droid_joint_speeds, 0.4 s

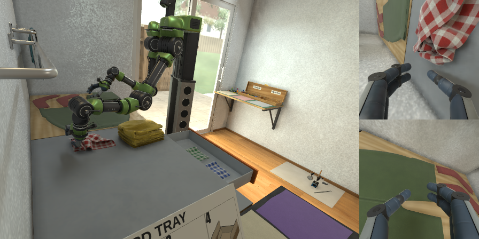R joints -6 -7 127 28 -88 52, 550 -132 976, 82 -1 -57, 33 -82 47, 32, tips 0 -25 146, 12 24 147, -12 24 147. L joints 34 32 69 11 -101 -94, 616 432 904, 37 -68 -63, -29 56 -77, 32, tips 0 25 145, 12 -24 146, -12 -24 146. Torso joints 633. Base. Camera 473 1374 1382, -38 -85 -36, -92 36 12

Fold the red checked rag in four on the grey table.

[0.00, 0.00, 0.00, 0.00, 0.00, 0.00, 0.75, 0.000, 0.000, 0.000, 0.000, 0.000, 0.000, 0.000, 0.000, 0.000, -0.09, 0.18, -0.30, -0.09, 0.08, -0.39, 0.78, 0.000, 0.008, 0.002, 0.000, -0.004, 0.002, 0.000, -0.005, 0.002, 0.000, 0.000, 0.000, 0.000]
